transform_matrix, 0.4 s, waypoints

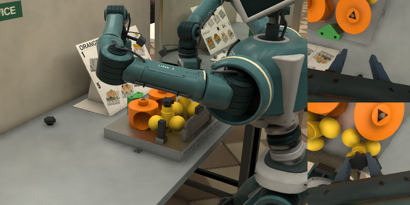R 310 -30 150, 0 0 -100, 62 -78 0, 35. L 483 139 209, 0 0 -100, -4 100 0, 54. Base. Camera -236 1103 644, 47 -79 -40, -86 -52 1
right matrix: 0.785 0.620 -0.003 0.310 0.620 -0.785 0.003 -0.030 0.000 -0.004 -1.000 0.150; gripper: 0.035
left matrix: -0.999 -0.043 0.004 0.483 -0.043 0.999 0.000 0.139 -0.004 0.000 -1.000 0.209; gripper: 0.054
base: 0.000 0.000 0.000

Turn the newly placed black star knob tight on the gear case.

right matrix: 0.980 -0.197 -0.013 0.310 -0.197 -0.980 0.001 -0.030 -0.013 0.001 -1.000 0.150; gripper: 0.000
left matrix: -0.999 -0.043 0.004 0.483 -0.043 0.999 0.000 0.140 -0.004 -0.001 -1.000 0.209
